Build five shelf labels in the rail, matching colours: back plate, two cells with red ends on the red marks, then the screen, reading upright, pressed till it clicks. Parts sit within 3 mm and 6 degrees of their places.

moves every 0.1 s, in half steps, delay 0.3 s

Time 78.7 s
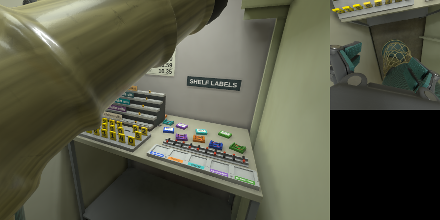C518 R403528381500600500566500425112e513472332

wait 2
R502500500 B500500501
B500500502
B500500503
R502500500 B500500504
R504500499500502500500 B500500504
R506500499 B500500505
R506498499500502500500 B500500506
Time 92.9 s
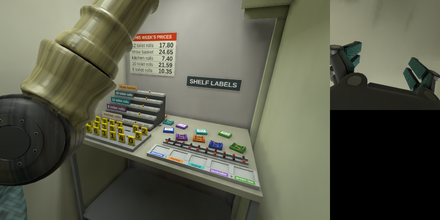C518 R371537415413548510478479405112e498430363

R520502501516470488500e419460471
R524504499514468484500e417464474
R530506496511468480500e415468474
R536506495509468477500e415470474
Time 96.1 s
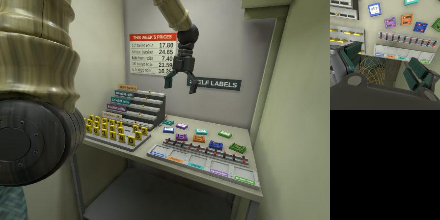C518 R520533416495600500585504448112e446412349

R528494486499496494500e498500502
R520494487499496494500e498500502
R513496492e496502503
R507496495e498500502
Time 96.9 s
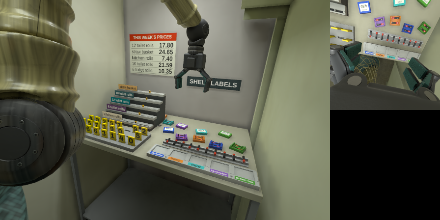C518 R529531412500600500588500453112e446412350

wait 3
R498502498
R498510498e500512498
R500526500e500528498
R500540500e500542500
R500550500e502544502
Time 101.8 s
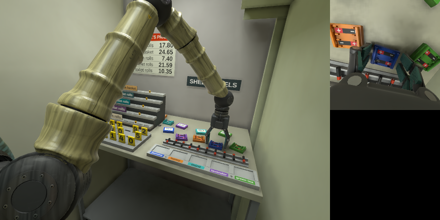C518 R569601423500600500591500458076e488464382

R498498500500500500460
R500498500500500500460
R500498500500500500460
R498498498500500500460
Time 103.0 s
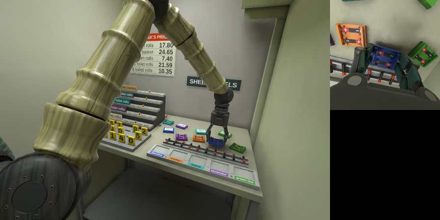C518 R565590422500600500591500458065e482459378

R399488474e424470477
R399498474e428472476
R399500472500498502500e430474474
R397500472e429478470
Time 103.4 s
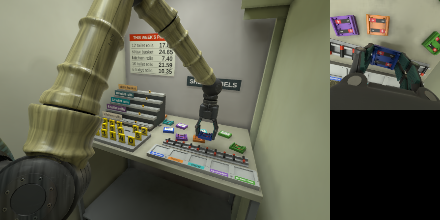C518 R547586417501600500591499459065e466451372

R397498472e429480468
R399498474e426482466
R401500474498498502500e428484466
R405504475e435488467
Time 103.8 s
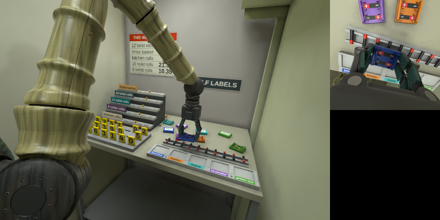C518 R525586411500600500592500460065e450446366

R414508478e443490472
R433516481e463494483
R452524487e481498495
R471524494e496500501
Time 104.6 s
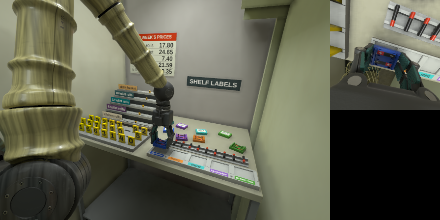C518 R497591404500600499592500461065e432443358

hold
hold
hold
R502508500500502500500
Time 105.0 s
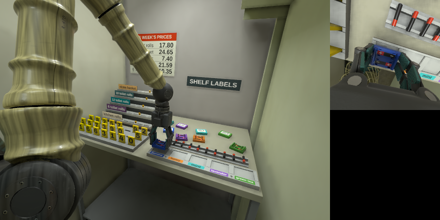C518 R497592404500600500592500461065e433443359

R504518501
R502524502500502500500
R500522502
R500520500
R500520498
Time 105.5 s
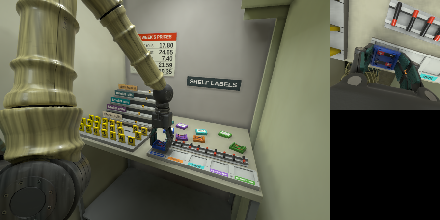C518 R498594404500600499592500460065e435444361

R500518500
R500520500
hold
hold
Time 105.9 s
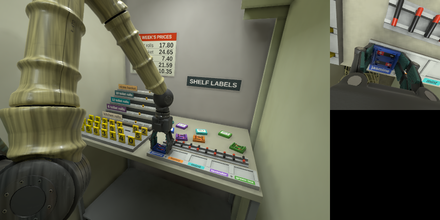C518 R498598404500600500592500460065e438445363

R500510500e503504506
R500504500500500500510e496502501
R500502498500500500506e498500500
R498498498e498500500
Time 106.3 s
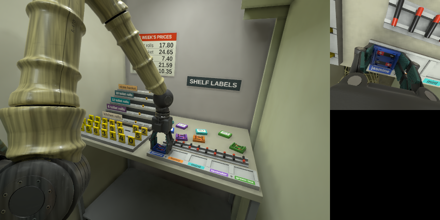C518 R498598404500600500592500460066e438445363

Re500498500
R498496500
R500482500
R505466503502500500500
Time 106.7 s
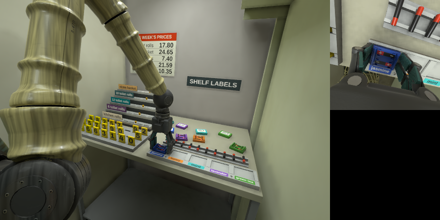C518 R498598404500600500592500460071e437445363

R519456521508500497500
R539456545513500494500e509492478
R558468566521498491500e535494489
R567484575525498490460e562496495
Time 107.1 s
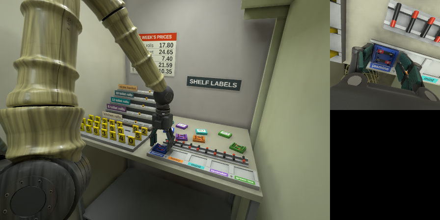C518 R501591407502600504592500460071e435443359

R560502566523500491460
R548514554519500491460
R529518534513500494479
R515516518508500497500
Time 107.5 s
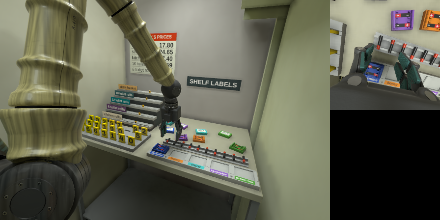C518 R513588420507598518592500461043e446443358

R505510505
R500504502
R498502500
hold
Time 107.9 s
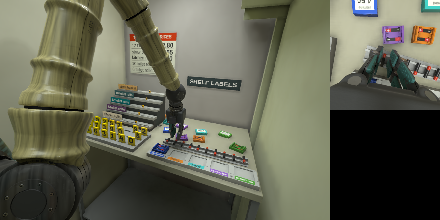C518 R517592426510597523592500461022e455443359

hold
hold
R500512498
R501526496
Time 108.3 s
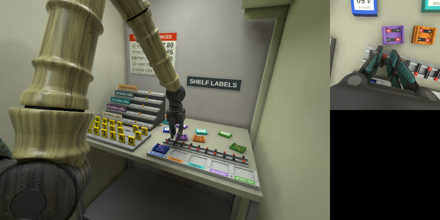C518 R517592426510597524592500461022e455443359

R502528498
R500520500
R498508498
R498502498
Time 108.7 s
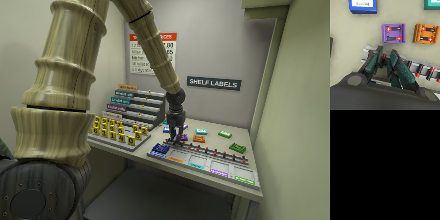C518 R517597425510597524592500461022e459444361

hold
R500500500500500500478
R500500500
hold
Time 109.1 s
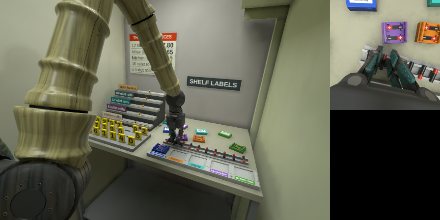C518 R517597425510597524592500461022e460445361

hold
R500498500
R500484500
R498470498
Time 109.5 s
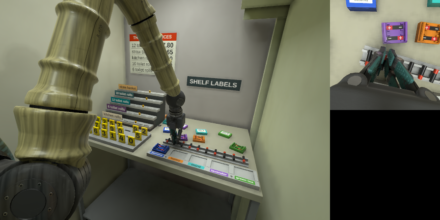C518 R517597425510597524592500461009e460445361

R493462495500492498500
R491462493500482498500
R488468490500472500500
R484474486500464502500
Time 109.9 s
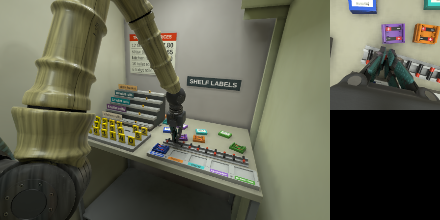C518 R517592425510597524593500463009e457443358

R482480486500462502500e529486451
R482486486500462500500
R482494486500464500500e520494473
R484498486500464500500e516496482
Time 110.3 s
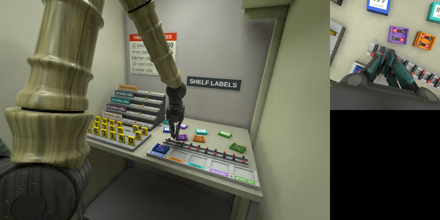C518 R514586422503597526599500486009e461440348

R484498486500462500500e510498488
R482500486500462500500e501498494
R482500486500462500500e496500499
R482500486500464500500e496500499
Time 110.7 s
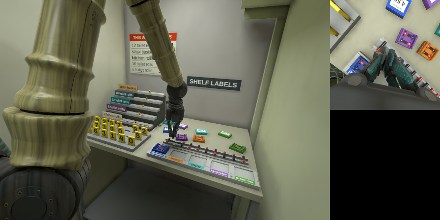C518 R510586419496597526598500518009e464438343

R484498484498464500500e496498501
R484498484500462500500e496498501
R482500486500462500500e498500500
R482500486500464500500e498502500
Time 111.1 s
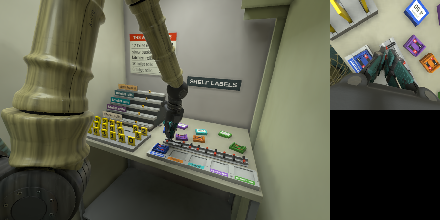C518 R506586416490597523591500541009e463438342

R482500484500464502500e498500500
R484500484500462502500e498500500
R484500486500462500500e498500500
R484500486498464500500e498500500
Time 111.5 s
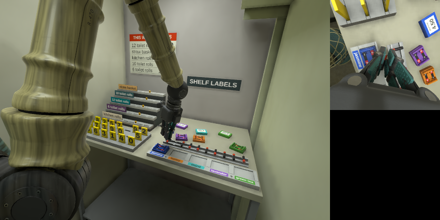C518 R502586413482596519574500567009e463438342

R484504486498466500500e505500503
R484512486500466500500e509502507
R486518490500472500500e502504516
R491518491500478500500e491506523
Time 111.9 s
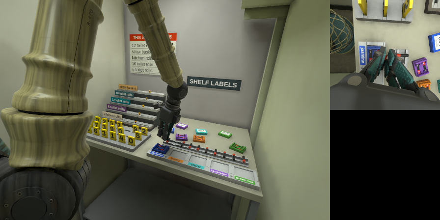C518 R499586410478597513553501585009e463438342

R493514495500486500500e487506524
R495508497500492500500e486504518
R497504496500496500500e484502516
R498502498e482502515
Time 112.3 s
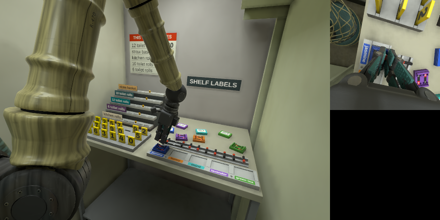C518 R497590408476597510541500591009e462439346

Re480502515
Re482504515
hold
hold
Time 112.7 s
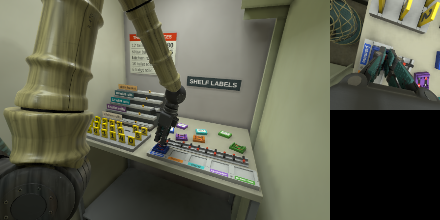C518 R497591408476597510539500592009e459440350

hold
R496508501e494504511
R494516499e489506522
R496518501e490508526
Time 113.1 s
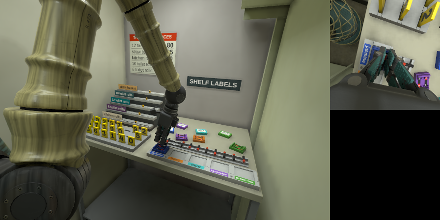C518 R497591408476597510539500592009e457440351

R498518500e493508523
R500518500e503508518
R498520500
hold
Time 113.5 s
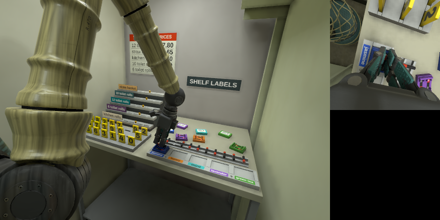C518 R496594408476597510539500592009e455442356

hold
R500510500e501504508
R500502500500500502510e489504510
R498502500500500502505e495502507
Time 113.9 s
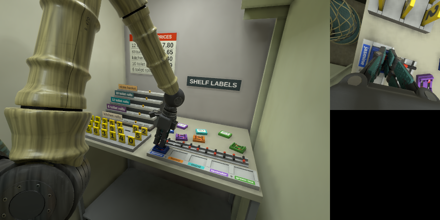C518 R496594408477597510540500592009e454442356

hold
hold
R500498498
R500486498
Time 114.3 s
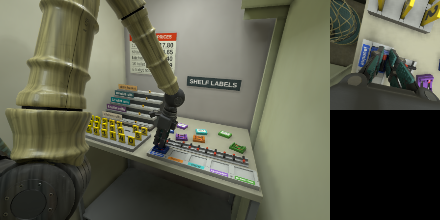C518 R496594408476597510540500592014e452443358

R500472500500502500500e462498499
R501466506500510500500e437504513
R501472510500518500500e443506514
R506482513500528500500e461504512
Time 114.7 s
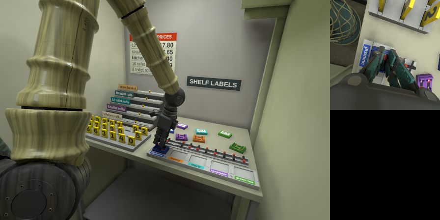C518 R496590408476597510541500591014e449442357

R510490515500534500508e471504512
R509494517500536500500e474508516
R509496519500536500500e472510518
R509498519500538500500
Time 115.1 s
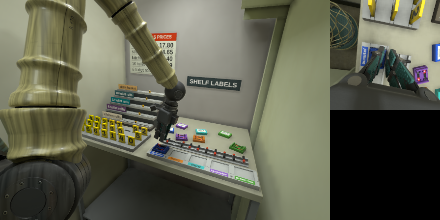C518 R498587411479597515560500580021e439443360

R509500517500538500500
R509500517500538500500
R509498517500536498500e467514523
R509498517500536498500e463518526
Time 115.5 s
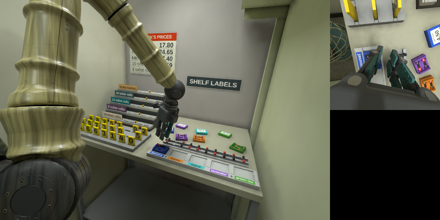C518 R499587415483597520577501563022e434446364

R509500517500538500500e467518525
R510500517500538500500e467520523
R510500517502536500500e467520523
R509500517502536500500
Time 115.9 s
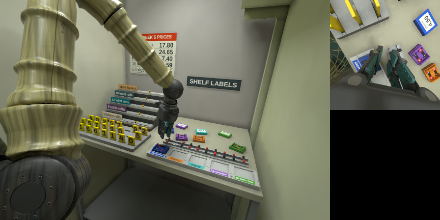C518 R502586419490597523593501536022e427449369

R509500517500538500500
R509500519500538500500
R509500519500536498500e460528528
R509498517500536498500e458530528
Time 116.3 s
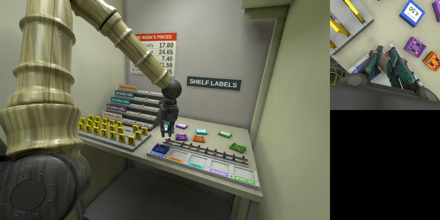C518 R504586422496597526599500512022e420454374

R508500515500536500500e462530528
R508506515500536500500
R508512515500534500500
R506518513500528500500
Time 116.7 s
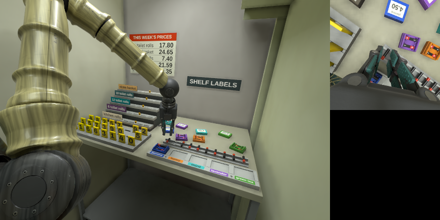C518 R506587426505597525598500482022e412460380

R505520509500520500500
R505514505500514500500
R503508504500510500500e492514513
R500504502e493510509
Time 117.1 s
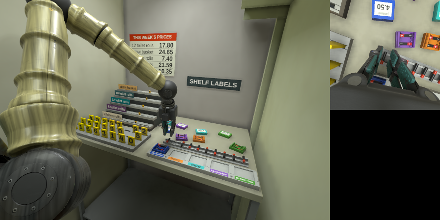C518 R507590429509597524594500465022e408465386

hold
hold
R500500498
hold
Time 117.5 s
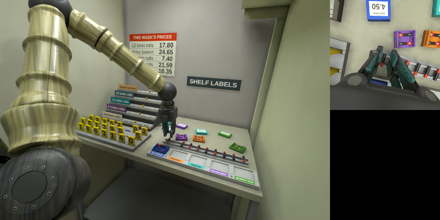C518 R508591430510597523592500460022e407467388

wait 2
R500514498
R500528498
R500530500
R500520500
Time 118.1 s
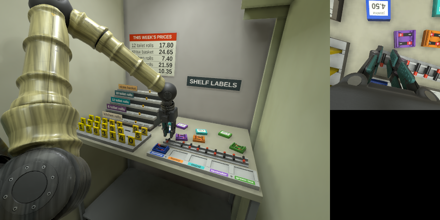C518 R508592429510597523592500461022e408467388

R500510500
hold
hold
R498500498500500500478
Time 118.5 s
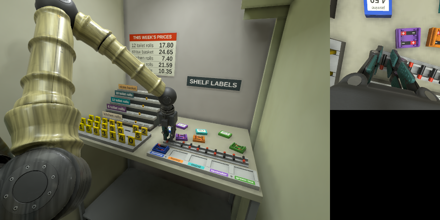C518 R508597429510597523592500461022e411468390

hold
hold
hold
R500496500
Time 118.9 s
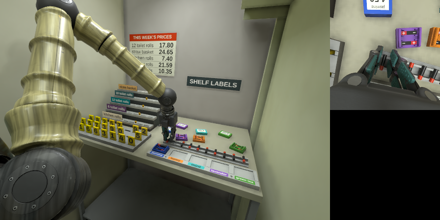C518 R508598429510597523592500461012e411468390

R500484500e487502496
R500472500e482496488
R497464494500490498500e489484479
R494462489500482500500e498474470
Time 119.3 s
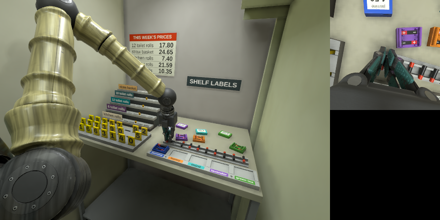C518 R508596429510597523592500460009e410468390

R491466481500472500500e511466462
R489472479500466500500e518464459
R487480478500464500500e525464462
R487488478500462502500e529466465
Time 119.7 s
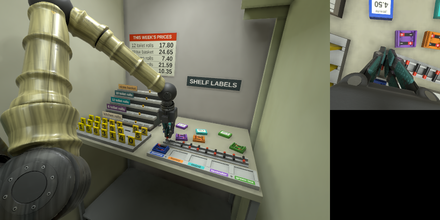C518 R507590428508597524595500469009e409463384

R487494478500462502500e534468469
R489498477500462500500e534472469
R489498477500462500500e534472471
R489500477500464500500
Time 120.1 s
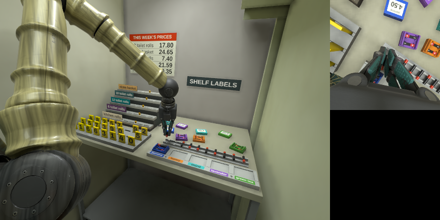C518 R504586423501597526600500497009e415456376

R487500478500464500500
R487500478500462500500
R489498477498462500500e529482476
R489498477498464500500e525484478
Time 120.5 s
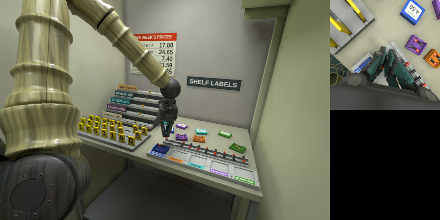C518 R502586418494597525597500524009e423450369

R487500478500464500500e527484476
R486500476500462500500e529484474
R488500475500462500500e527486476
R489498477500464500500e507496493
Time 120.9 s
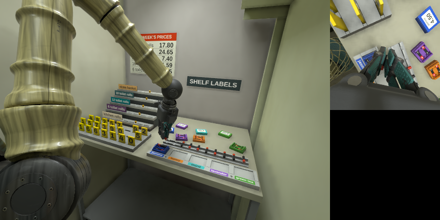C518 R499586414487597522587500550009e429446364

R487498478500464500500e491504507
R487500478500462500500e498500500
R489506477498464500500
R491512479498468502500
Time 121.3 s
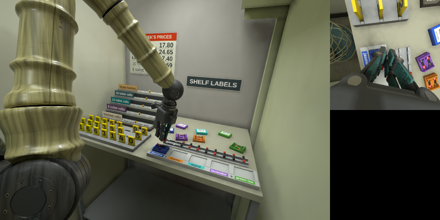C518 R497586408482597518569500572009e431445361

R492518485500472500500
R492518487500478500500
R495514491500486500500e512500502
R497510492500492500500
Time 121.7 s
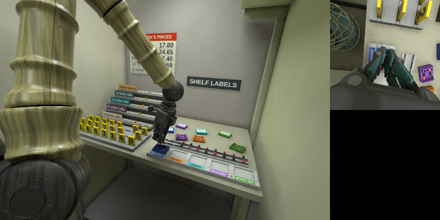C518 R495588404477597512549501587009e436443359

R497506496
hold
hold
hold
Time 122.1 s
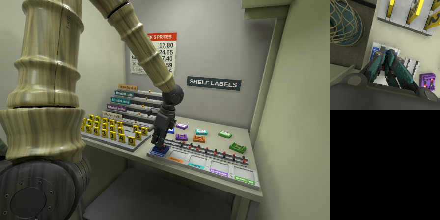C518 R494591402476597510540500592009e438443360

hold
R498508500
R498516500
R500520500
R500518500
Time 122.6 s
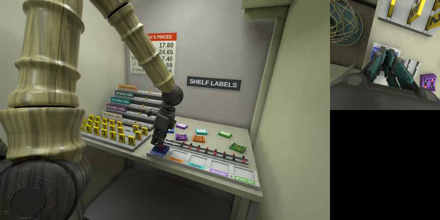C518 R494591402476597510540500592009e439443360

R498518500
R498516500e512504512
R500516500e512504510
R500516500
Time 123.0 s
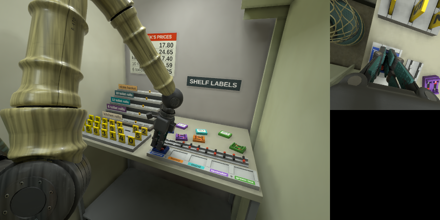C518 R493594402477597510540500592009e441444361

hold
hold
R500510500
R498504500500500502510
